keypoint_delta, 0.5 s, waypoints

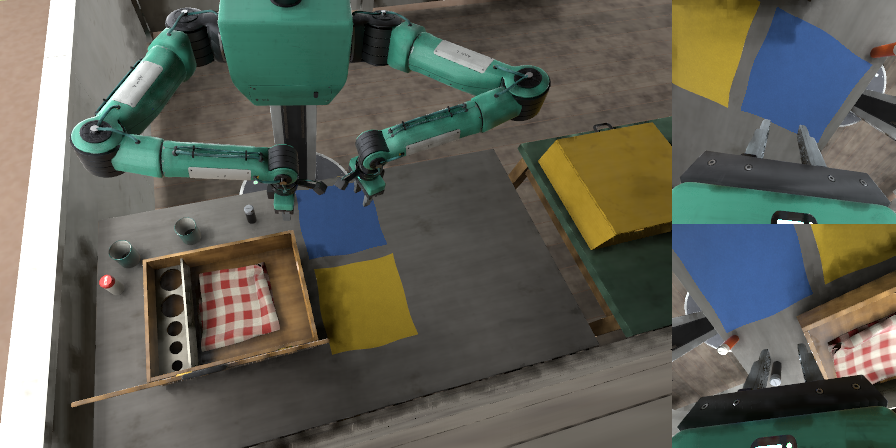R -82 930 523, 0 100 1, -2 1 -100, 40. L 127 932 575, 0 100 0, -47 0 88, 40. Base. Camera 1092, 5 89 46, 100 -6 0

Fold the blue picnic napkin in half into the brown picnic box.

R546502535483501498514501501 L551503535515499507486500496 B500500500
